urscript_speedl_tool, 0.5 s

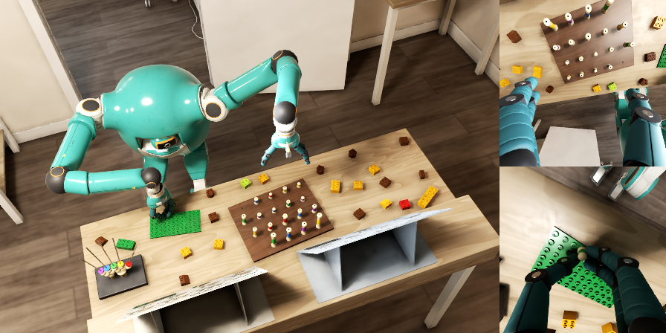R -420 1573 996, 0 100 1, 72 0 69, 5, tips 0 -12 145, 12 12 147, -12 9 146. L 39 1334 1043, 0 100 0, -100 0 -7, 126, tips 0 75 145, 12 -74 147, -12 -74 147. Base. Camera 2362, -5 79 61, 100 6 0

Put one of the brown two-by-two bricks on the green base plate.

speedl(in_tool([0.019, 0.016, -0.015, 0.00, 0.00, 0.00]), a=5) # right
rq_move(243) # right
set_thumb([0.000, 0.000, 0.000]) # right
set_index([0.000, 0.002, 0.002]) # right
set_middle([0.000, 0.000, 0.000]) # right
speedl(in_tool([0.000, 0.000, 0.000, 0.00, 0.00, 0.00]), a=5) # left
rq_move(0) # left
set_thumb([0.000, 0.000, 0.000]) # left
set_index([0.000, 0.000, 0.000]) # left
set_middle([0.000, 0.000, 0.000]) # left
set_base([0.000, 0.000, 0.000])
